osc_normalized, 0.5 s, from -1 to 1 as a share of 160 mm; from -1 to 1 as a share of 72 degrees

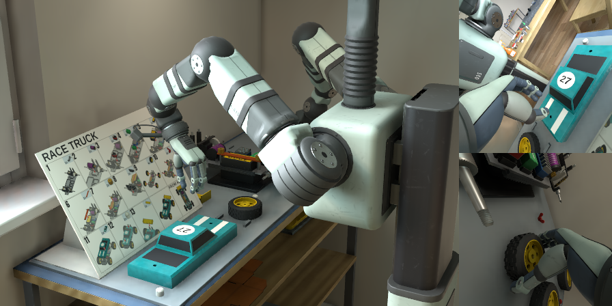R 450 -507 33, 5 -25 -97, 98 20 0, 81, tips 12 -14 101, 17 89 104, 3 89 105, -10 89 102. L 434 52 150, 0 -1 -100, 97 -24 1, 24, tips 13 -21 104, 20 -57 106, 5 -57 106, -9 -34 55. Base. Camera -377 1283 772, 46 -82 -35, -87 -49 -1

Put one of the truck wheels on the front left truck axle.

[0.000, 0.000, 0.000, 0.000, 0.000, 0.000, -0.76, -0.001, 0.102, 0.025, 0.000, -0.037, 0.011, 0.000, -0.036, 0.004, 0.000, -0.030, 0.000, 0.000, 0.000, 0.000, 0.000, 0.000, 0.000, 0.41, 0.000, 0.000, 0.000, 0.000, 0.000, 0.000, 0.000, 0.000, 0.000, 0.000, 0.000, 0.000, 0.000, 0.000, 0.000]
